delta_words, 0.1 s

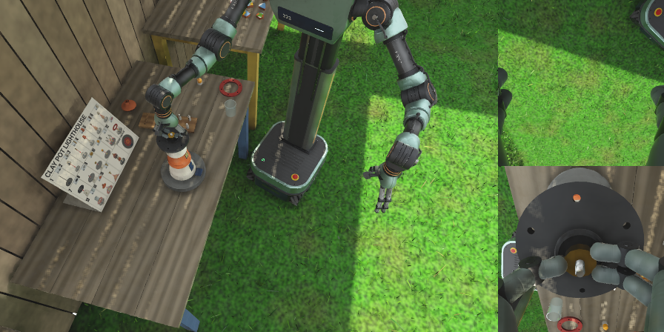R -308 1143 796, -1 100 0, -97 -1 23, 21, tips 0 -21 129, 12 16 131, -12 17 130. L 459 1106 540, -1 100 0, -3 0 100, 126, tips 0 79 143, 12 -78 144, -12 -78 144. Base. Camera 1444, 0 87 50, 100 0 0

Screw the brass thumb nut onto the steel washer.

R right 1 down 3 cw 28 close 15t500515492i500487493m500485492 L near 1 tipaway 0t500501500i500500501m500500501 B500500500
